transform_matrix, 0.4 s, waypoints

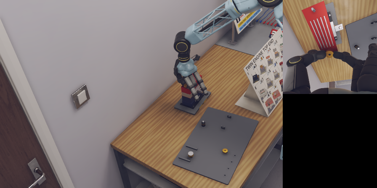R 793 20 156, 0 0 -100, -97 23 0, 19, tips 0 -23 157, 30 119 161, 0 19 159, -30 120 161. Camera -174 1180 1424, 58 -50 -65, -73 -66 -14
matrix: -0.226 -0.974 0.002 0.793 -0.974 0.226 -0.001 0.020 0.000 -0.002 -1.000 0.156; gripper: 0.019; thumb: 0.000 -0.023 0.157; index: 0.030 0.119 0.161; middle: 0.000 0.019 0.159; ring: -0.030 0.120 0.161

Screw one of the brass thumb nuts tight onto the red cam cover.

matrix: -0.831 -0.557 0.001 0.793 -0.557 0.831 -0.002 0.020 0.000 -0.002 -1.000 0.156; gripper: 0.004; thumb: 0.000 -0.017 0.155; index: 0.030 0.106 0.170; middle: 0.000 0.008 0.155; ring: -0.030 0.107 0.170
